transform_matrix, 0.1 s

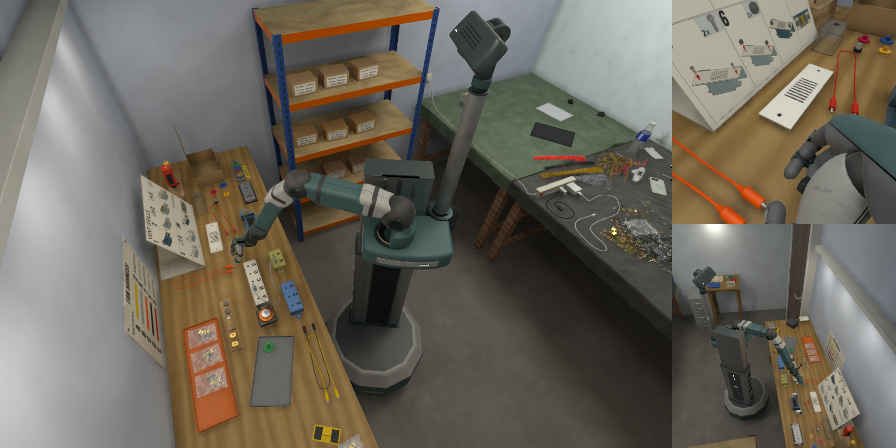R -14 -670 44, 47 -31 -83, -78 -58 -22, 15, tips 18 26 106, 17 68 107, 6 43 74. Base. Camera 866 -132 1311, -66 -6 -75, -9 100 0
matrix: 0.408 -0.785 0.467 -0.014 -0.753 -0.578 -0.313 -0.670 0.516 -0.224 -0.827 0.044; gripper: 0.015; thumb: 0.018 0.026 0.106; index: 0.017 0.068 0.107; middle: 0.006 0.043 0.074
base: 0.000 0.000 0.000

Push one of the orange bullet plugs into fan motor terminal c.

matrix: 0.404 -0.788 0.465 -0.015 -0.757 -0.573 -0.314 -0.669 0.514 -0.225 -0.828 0.037
